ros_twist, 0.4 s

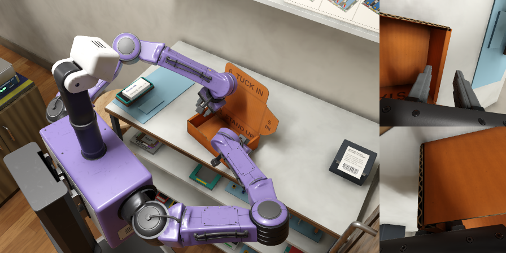R 543 -140 31, 61 2 -79, -4 100 0, 13. L 522 80 93, -2 42 -91, -3 91 42, 40. Base. Camera -122 -623 1131, 40 49 -77, 77 -63 0

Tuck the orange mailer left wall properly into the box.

right_twist: {linear: {x: 0.000, y: 0.000, z: 0.000}, angular: {x: 0.00, y: 0.00, z: 0.00}}
right_gripper: {position: 0.008}
left_twist: {linear: {x: 0.001, y: 0.001, z: -0.024}, angular: {x: 0.00, y: 0.00, z: 0.00}}
left_gripper: {position: 0.040}
cmd_vel: {linear: {x: 0.000, y: 0.000}, angular: {z: 0.000}}
